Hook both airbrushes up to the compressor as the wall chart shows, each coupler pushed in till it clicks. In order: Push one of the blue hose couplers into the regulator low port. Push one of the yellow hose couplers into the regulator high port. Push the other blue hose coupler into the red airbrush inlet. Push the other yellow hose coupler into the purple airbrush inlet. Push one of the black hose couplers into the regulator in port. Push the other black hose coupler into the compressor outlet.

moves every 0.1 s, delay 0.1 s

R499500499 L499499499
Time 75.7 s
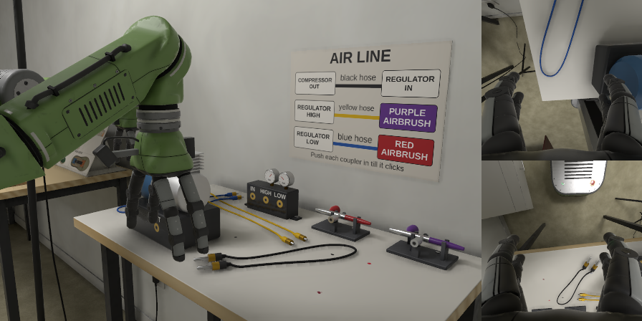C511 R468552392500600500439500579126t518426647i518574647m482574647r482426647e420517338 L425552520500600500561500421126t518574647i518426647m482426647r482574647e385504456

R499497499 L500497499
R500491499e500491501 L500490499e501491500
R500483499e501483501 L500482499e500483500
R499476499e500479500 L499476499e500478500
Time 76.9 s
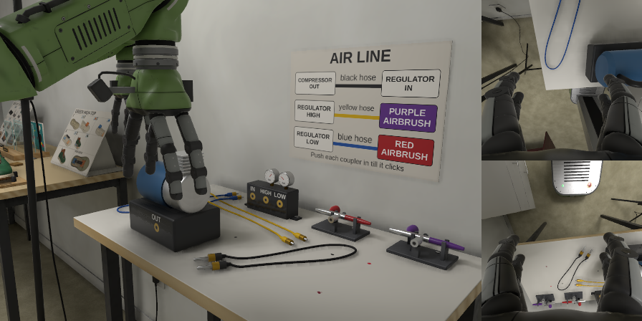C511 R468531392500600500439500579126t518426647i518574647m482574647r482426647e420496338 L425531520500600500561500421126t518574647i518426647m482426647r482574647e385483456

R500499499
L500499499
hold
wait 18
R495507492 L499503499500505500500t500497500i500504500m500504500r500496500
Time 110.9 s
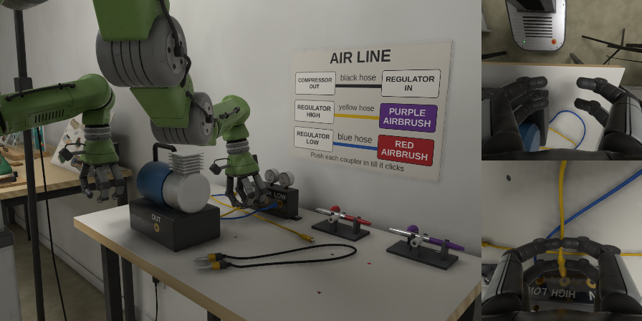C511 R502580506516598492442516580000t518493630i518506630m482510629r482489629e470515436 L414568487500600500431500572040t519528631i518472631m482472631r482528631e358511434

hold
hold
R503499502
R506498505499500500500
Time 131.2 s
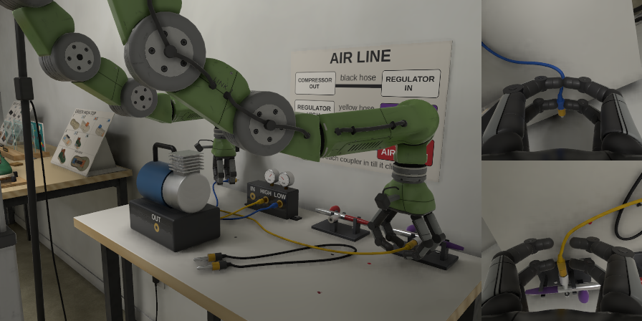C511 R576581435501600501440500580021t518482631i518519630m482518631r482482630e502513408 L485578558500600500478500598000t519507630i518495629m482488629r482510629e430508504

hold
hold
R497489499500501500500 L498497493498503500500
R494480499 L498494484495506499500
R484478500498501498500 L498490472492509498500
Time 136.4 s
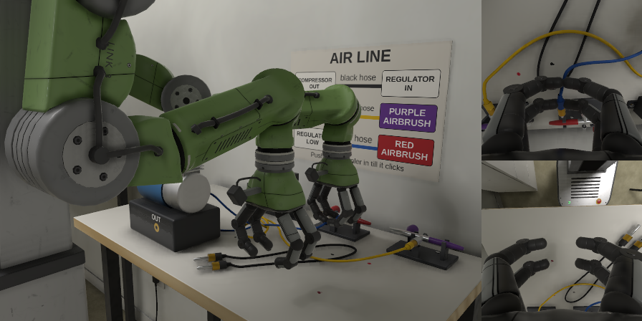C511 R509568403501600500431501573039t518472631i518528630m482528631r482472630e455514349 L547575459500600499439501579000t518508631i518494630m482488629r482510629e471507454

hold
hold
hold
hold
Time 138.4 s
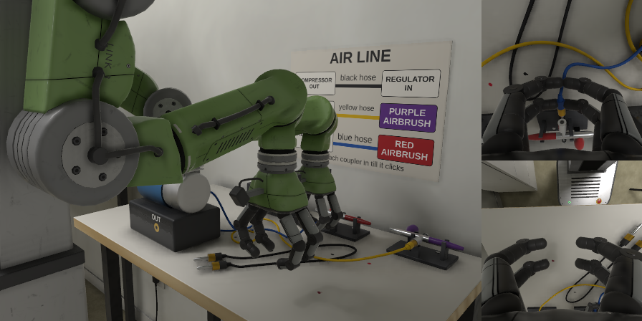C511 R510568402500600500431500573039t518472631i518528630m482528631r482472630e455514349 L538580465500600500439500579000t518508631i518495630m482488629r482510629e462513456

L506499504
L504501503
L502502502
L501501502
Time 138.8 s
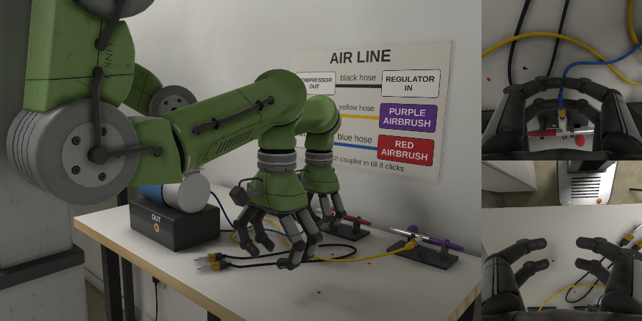C511 R510568402500600500431500573039t518472631i518528630m482528631r482472630e455514349 L540580467500600500439500579000t518508631i518495630m482488629r482510629e464512457

L502500503
L503499504
L504498505
L506497506
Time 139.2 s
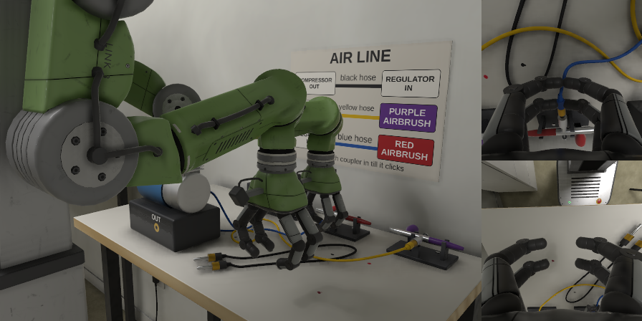C511 R510568402500600500431500573039t518472631i518528630m482528631r482472630e455514349 L541581468500600500439500579000t518508631i518495630m482488629r482510629e466511457

L508497507500500499500
L508497508
L508497508
hold
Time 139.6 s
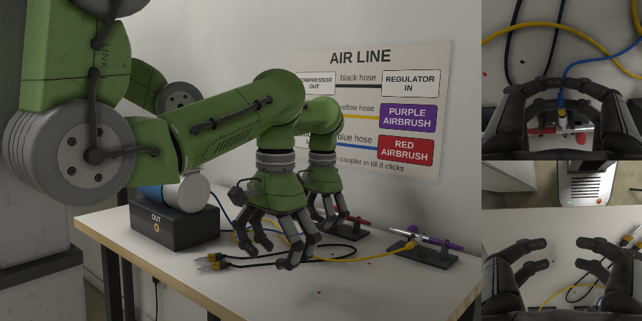C511 R510568402500600500431500573039t518472631i518528630m482528631r482472630e455514349 L542581469500600500439500580000t518508631i518495630m482488629r482510629e467510458

hold
hold
L501498502
L498499500m500524484
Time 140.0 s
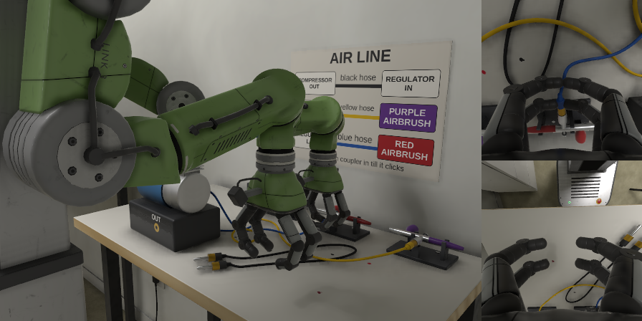C511 R510568402500600500431500573039t518472631i518528630m482528631r482472630e455514349 L543581470500600501439500580000t518508631i518495630m482488629r482510629e467510458

L498500500t500488491i500517487m500518489r500483489
Lt500500496i500501496m500505497r500496497
Lt500509499i500489500m500496501r500507501
Lt500510500i500487501m500494501r500508501
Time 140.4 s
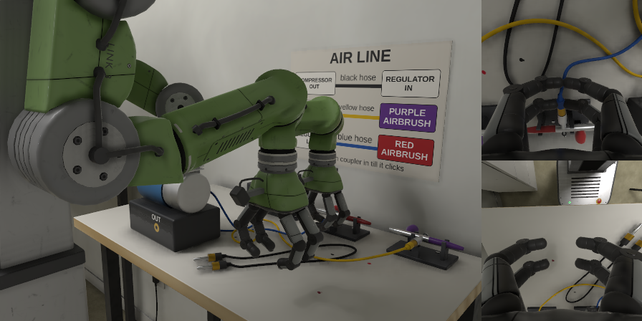C511 R510568403500600500431500573039t518472631i518528630m482528631r482472630e455514349 L543581470501600500439500579000t518509630i518495629m482487629r482510629e466511458

Lt501509502i500487503m500494502r500508502
Lt500503501i500494501r500504501
Li500499500m500499500r500501500
Lt500499500i500501500m500501500
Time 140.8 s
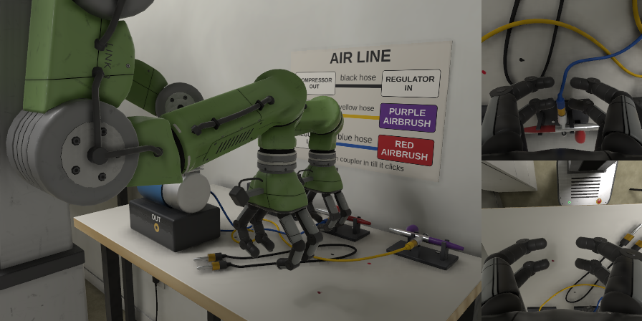C511 R510568402500600500431500573039t518472631i518528630m482528631r482472630e455514349 L543581470501600500439500579022t518519631i518481631m482481631r482519631e466511458

Lr500499500
hold
hold
L498489499
L496478501500500501500
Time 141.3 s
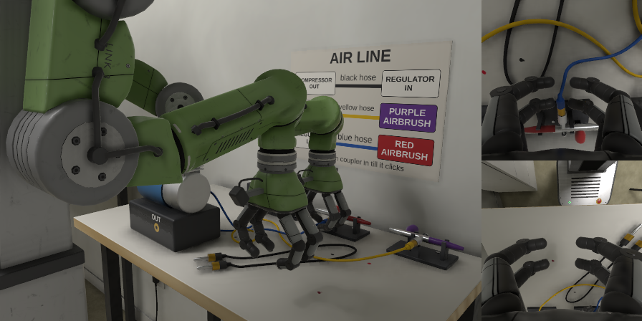C511 R510568402500600500431500573039t518472631i518528630m482528631r482472630e455514349 L542580470500600500439500579020t519518631i518482631m482482631r482518631e466511458

L490470509
L483466519500500501500
L476467529501499502500
L472471535t500503500i500497500m500497500r500503500
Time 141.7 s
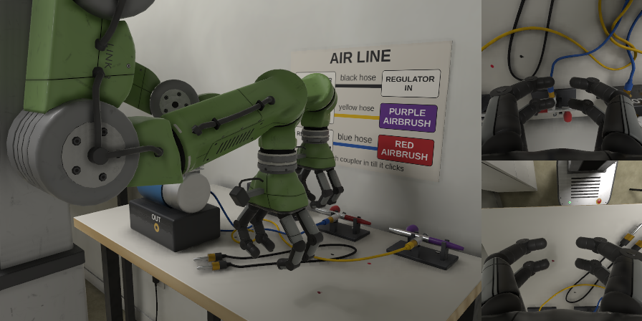C511 R510568402500600500431500573039t518472631i518528630m482528631r482472630e455514349 L536565477499600501439499579020t519518631i518482631m482482631r482518631e461509460

L469476538501500502500t500508500i500492500m500491500r500509500
L466481539501500502500t500509501i500491500m500490500r500510500
L464486539t500507500i500493500m500493500
L462490538t500503500e479504509
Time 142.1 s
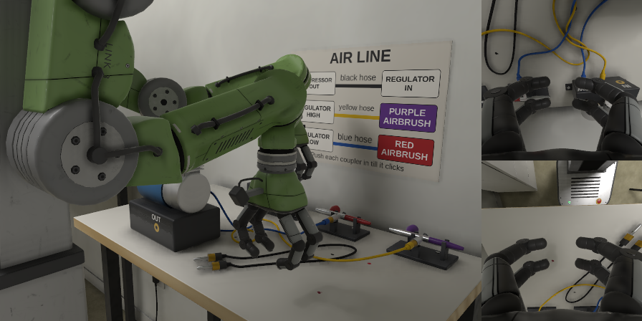C511 R510568402500600500431500573039t518472631i518528630m482528631r482472630e455514349 L522557494498600502439497579037t519527631i518474631m482473631r482527631e453508464

L460493537t500501499e479506508
L459495537e479505508
L459497537500500500500e481503508
L459499537e483503508
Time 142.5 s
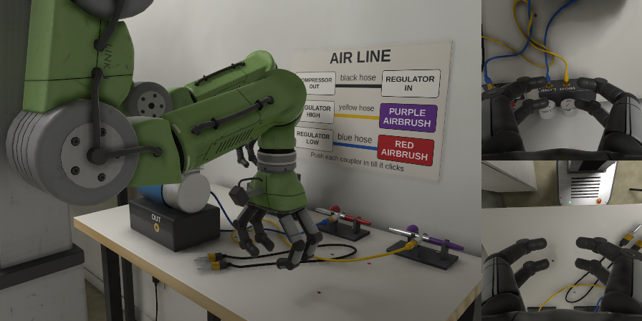C511 R510568402500600500431500573039t518472631i518528630m482528631r482472630e455514349 L507554509499600502439498579040t519528630i518472631m482472631r482528631e446510467

L459500536500500500500e485504508
L459500536e487503509
L459499536500500500500e489503511
L459499535499501500500
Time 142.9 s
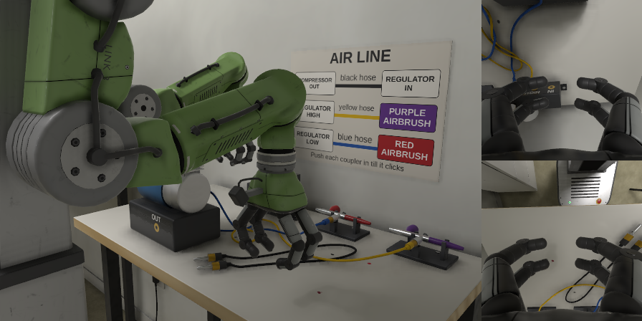C511 R510568402500600500431500573039t518472631i518528630m482528631r482472630e455514349 L487554527500600501439499579040t519528630i518472631m482472631r482528631e437512472

L461500534
L464500532500500500500
L471500525
L480499516
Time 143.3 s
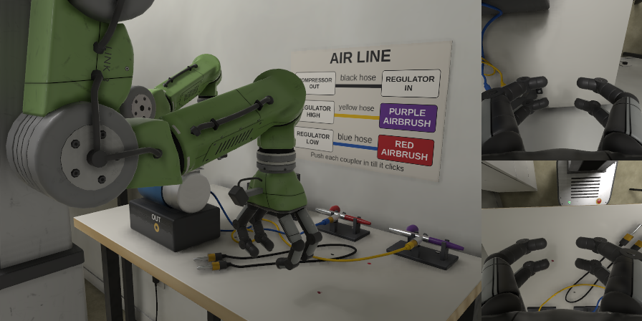C511 R510568403500600500431500573039t518472631i518528630m482528631r482472630e455515349 L473554540500600499439501580040t519528630i518472631m482472631r482528631e434512476

L490499507
hold
L500499499
hold
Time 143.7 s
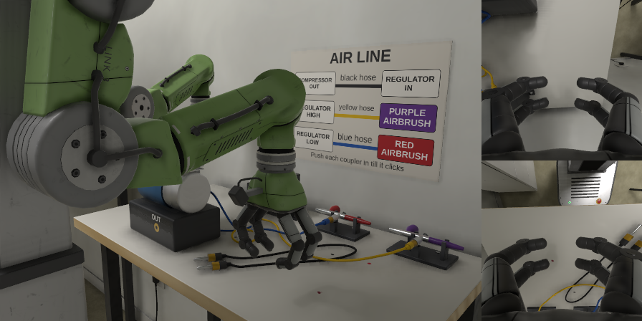C511 R510568403500600500431500573039t518472631i518528630m482528631r482472630e455515349 L469554543500600500439500579040t519528630i518472631m482472631r482528631e433512478

hold
hold
L500500499
L501500499
hold
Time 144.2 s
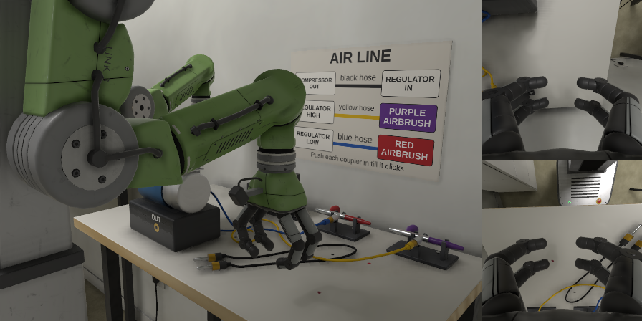C511 R510568403500600500431500573039t518472631i518528630m482528631r482472630e455515349 L470555543500600500439500579040t519528630i518472631m482472631r482528631e433512478

hold
hold
B500500504
B500500517
B500500535
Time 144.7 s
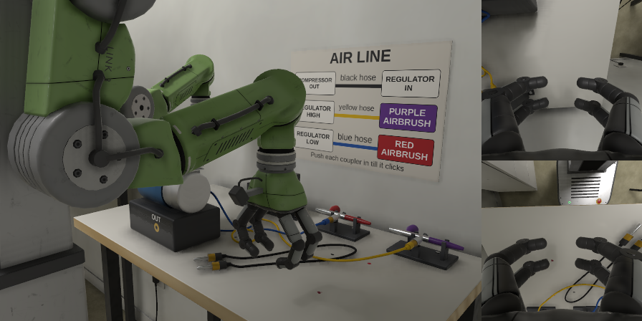C511 R510568404500600500430500571039t518472631i518528630m482528631r482472630e456515349 L467554544500600500438500578040t519528630i518472631m482472631r482528631e432512478

B500500551
B500501559
B500501561
B500500557
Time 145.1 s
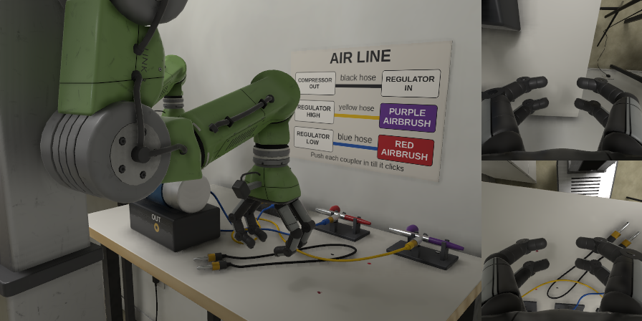C511 R509568415500600500420500560039t518472631i518528630m482528631r482472630e463515352 L446554547500600500427500568040t519528630i518472631m482472631r482528631e422512477

B500500547
B500500532
B500500514
hold
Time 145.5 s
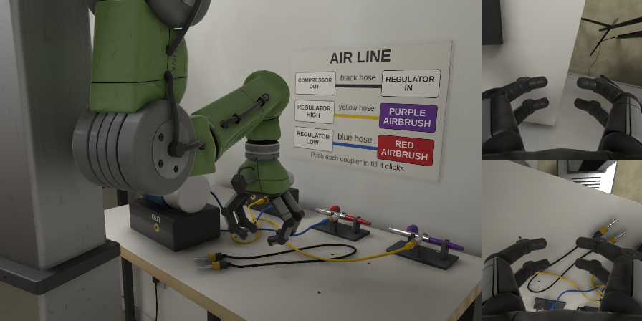C511 R506568424500600500413500550039t518472631i518528630m482528631r482472630e470515357 L427555547500600500419500558040t519528630i518472631m482472631r482528631e411512474

hold
R499500501500495500500 B500500500
R497501503501489501500e503504501
R495502506501481502500
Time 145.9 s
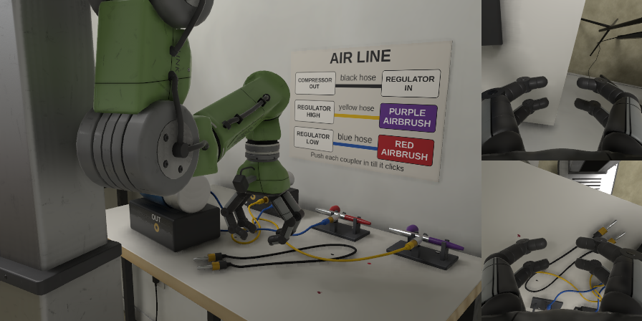C511 R506569424500600500411500545039t518472631i518528630m482528631r482472630e470515357 L427554546500600500419500559040t519528630i518472631m482472631r482528631e411512474

R494502508501475502500
R493502509501471503500
R493503510501469503500
R493503510501468503500
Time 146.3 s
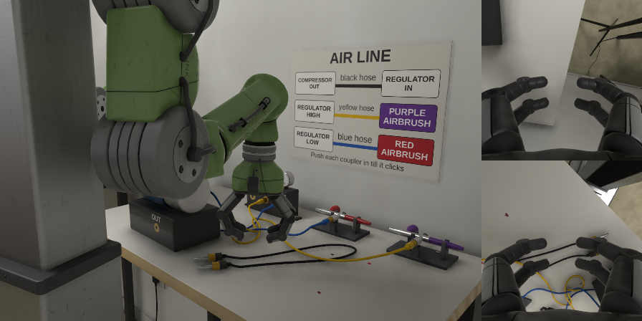C511 R503570428496600500400496507039t518472631i518528630m482528631r482472630e473516358 L427555546500600500419500559040t519528630i518472631m482472631r482528631e411513474

R493503510500468504500
R492503510500468504500
R492503511500468503500
R492503511499468503500
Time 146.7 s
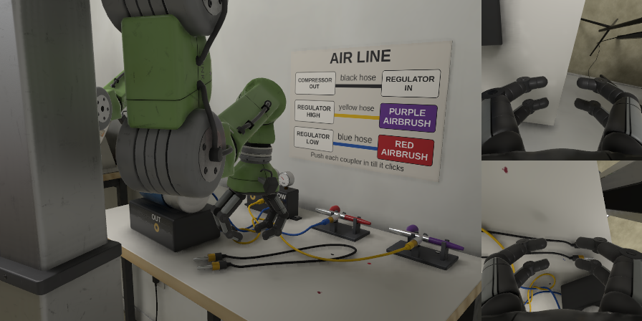C511 R500571433491600497409491459039t518472631i518528630m482528631r482472630e478517362 L427555547500600500419500559040t519528630i518472631m482472631r482528631e411513474

R493503511499468503500
R493502511499468503500
R492502511498468502500
R491503510498468502500
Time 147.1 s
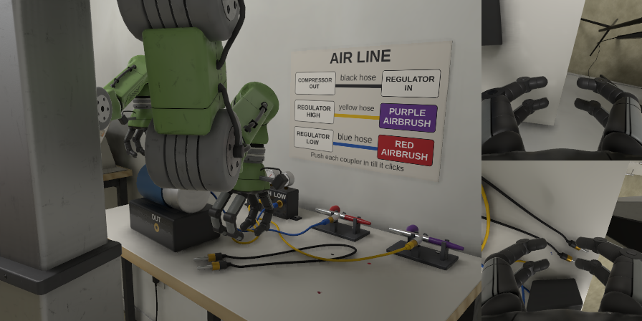C511 R496573439491599489445486418039t518472631i518528630m482528631r482472630e485518371 L427555547500600500419500559040t519528630i518472631m482472631r482528631e411513474

R491503510498468502500
R492503511498469501500
R492503511498469501500
R492502510498470501500
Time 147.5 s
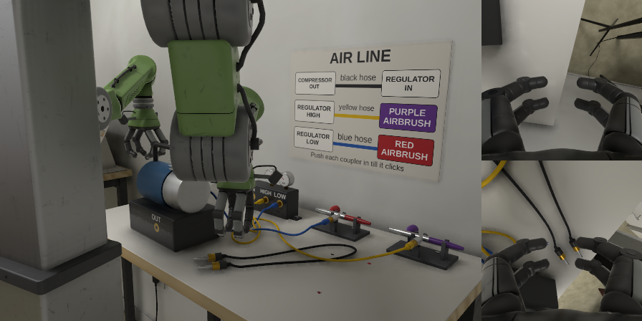C511 R493575444496598482490481402039t518472631i518528630m482528631r482472630e489517378 L427555547500600500419500559040t519528630i518472631m482472631r482528631e411513474

R493502508498474501500
R494501506498481500500
R497501503499488500500
R498500501500494500500
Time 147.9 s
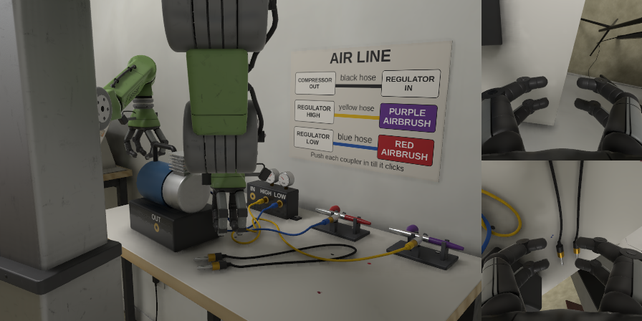C511 R490575447502598478518478404039t518472631i518528630m482528631r482472630e490516383 L427555547500600500419500559040t519528630i518472631m482472631r482528631e411513474

hold
hold
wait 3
R501500499
hold
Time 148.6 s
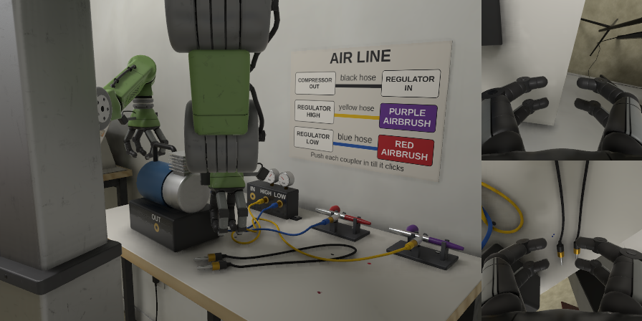C511 R490575447503598478521478405039t518472631i518528630m482528631r482472630e490516383 L427555547500600500419500559040t519528630i518472631m482472631r482528631e411513474

hold
hold
R499506496500503500500t500507500i500495500m500495500r500505500
R497513494500506501500
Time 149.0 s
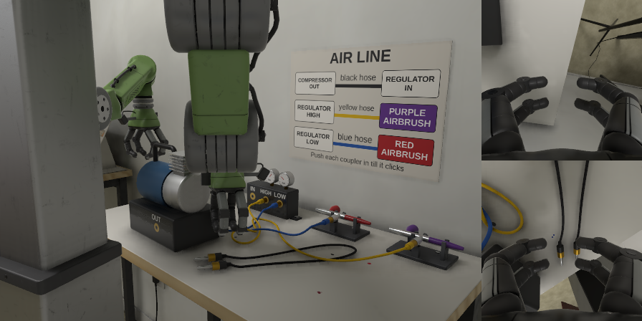C511 R490576446502598478520478404037t518474631i518527630m482527631r482473630e490516383 L427555547500600500419500559040t519528630i518472631m482472631r482528631e411513474

R497515494500506501500i500495500m500495500r500505500
R498515494500505500500i500495500m500495500r500505500
R499514496
R500513497t500501500
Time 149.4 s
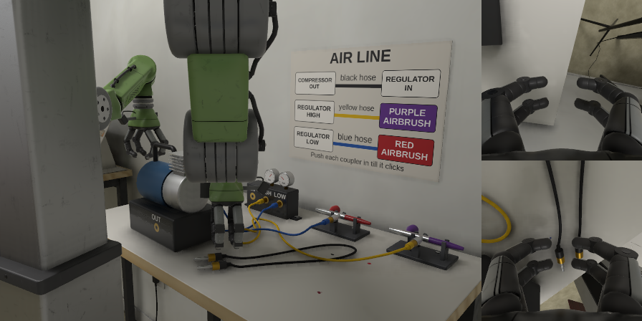C511 R489583444500597478513478403025t518479631i518521630m482521631r482479630e490519381 L427555547500600500419500559040t519528630i518472631m482472631r482528631e411513474

R500512498t500499499i500497499m500497499r500503499
R500509499501500500500t500503498i500492497m500492497r500508497
R499505501504502501500t501500500i500499500m500499500r500501500
R500502503507503501500t500501501i500502501m500502501r500498501
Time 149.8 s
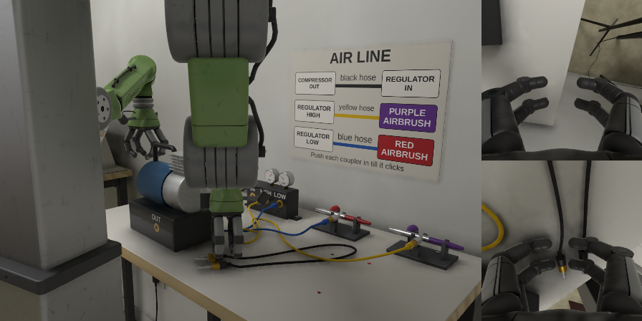C511 R489587445499598480512480403018t518481629i518515629m482516629r482485629e490521380 L427555547500600500419500559040t519528630i518472631m482472631r482528631e411513474

R500502504510503501500
R499503505512503501500
R499502505511502501500
R500502503509501501500
